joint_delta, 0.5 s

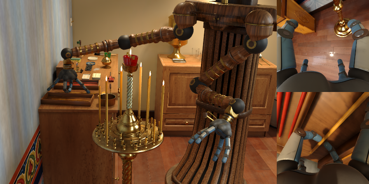R joints 82 73 -88 56 75 -82 -60, 540 -866 7, 1 1 -100, 82 57 1, 17, tips 0 -18 163, 145 0 158, 0 18 163, -144 0 159. L joints -88 48 136 138 12 -85 19, 520 251 -7, 69 -13 -71, -17 -99 2, 195, tips 0 110 179, 110 0 179, 0 -110 179, -110 0 179. Torso joints 362. Camera 1906 985 852, -71 -62 -34, -67 74 4

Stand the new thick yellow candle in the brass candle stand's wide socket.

R497496500494497504498501t500501500i500500500m500500500r498500498 Li500500500r500500500
